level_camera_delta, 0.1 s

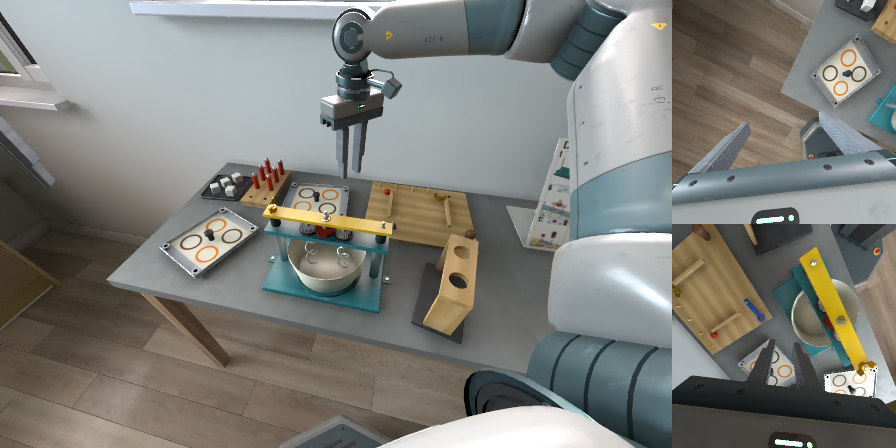R 33 318 516, -1 100 0, -80 0 -60, 32. L -592 254 350, 0 100 0, 93 0 38, 128. Base. Head -22 44. Camera 566, 0 70 72, 100 0 0

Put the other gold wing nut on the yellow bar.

R538511517500476500524 L500500500 B500500500 E501500
